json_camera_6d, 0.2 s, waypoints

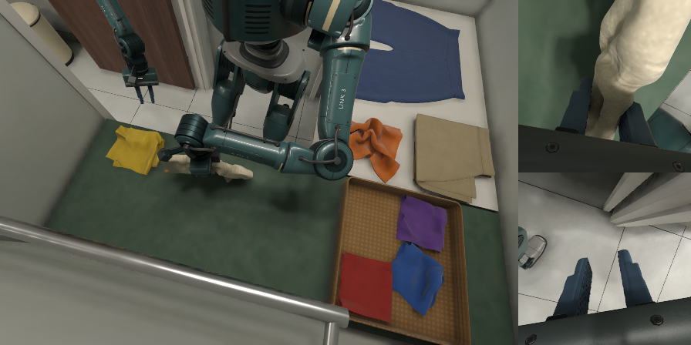R -443 -288 938, -13 62 78, -94 18 -30, 29. L -151 -13 699, -5 35 94, -2 -94 35, 26. Base. Camera 1530, 5 -36 -93
{"right": {"position": [-0.443, -0.288, 0.938], "rotation": [0.325, 0.766, -0.555, -0.937, 0.180, -0.301], "gripper": 0.029}, "left": {"position": [-0.151, -0.013, 0.699], "rotation": [-0.999, -0.001, -0.050, -0.016, -0.937, 0.349], "gripper": 0.026}, "base": [0.000, 0.000, 0.000]}

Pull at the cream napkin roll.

{"right": {"position": [-0.442, -0.288, 0.938], "rotation": [0.325, 0.766, -0.555, -0.937, 0.180, -0.301], "gripper": 0.029}, "left": {"position": [-0.132, -0.010, 0.688], "rotation": [-0.992, 0.093, -0.080, -0.115, -0.932, 0.343], "gripper": 0.023}, "base": [0.000, 0.000, 0.000]}
